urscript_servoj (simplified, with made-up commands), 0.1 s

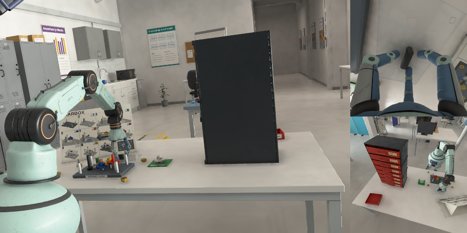R joints -28 58 57 -6 56 7, 551 314 25, 0 0 -100, 91 41 0, 44, tips 0 -30 146, 25 15 146, -26 16 146. Torso joints 205. Base. Camera -524 -1008 472, 75 64 -16, 63 -77 -12
servoj([-0.4910, 1.0120, 0.9995, -0.1034, 0.9748, 0.1228])
rq_move(176)
set_thumb([0.000, -0.030, 0.146])
set_index([0.025, 0.015, 0.146])
set_middle([-0.026, 0.016, 0.146])
set_torso([0.205])
set_base([0.000, 0.000, 0.0000])

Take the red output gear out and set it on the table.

servoj([-0.4934, 0.9654, 1.0256, -0.1025, 0.9953, 0.0968])
set_thumb([0.000, -0.031, 0.146])
set_index([0.025, 0.015, 0.147])
set_middle([-0.026, 0.015, 0.147])
